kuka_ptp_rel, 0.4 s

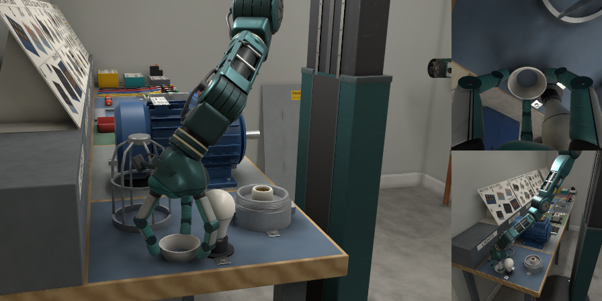R joints -48 30 35 -43 -44 -106, 433 315 24, 0 0 -100, -100 0 0, 72, tips 0 -43 152, 38 22 153, -39 23 152. Torso joints 842. Base. Camera 669 1008 387, -40 -88 -27, -91 41 2

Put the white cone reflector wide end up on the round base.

PTP_REL {A1 0.21, A2 -0.29, A3 0.77, A4 0.52, A5 0.10, A6 -1.13}
GRIP(50.1)
SET_thumb({thumb_x 0.0, thumb_y 3.2, thumb_z -0.9})
SET_index({index_x -4.7, index_y -2.1, index_z -0.9})
SET_middle({middle_x 4.0, middle_y -2.7, middle_z -1.0})
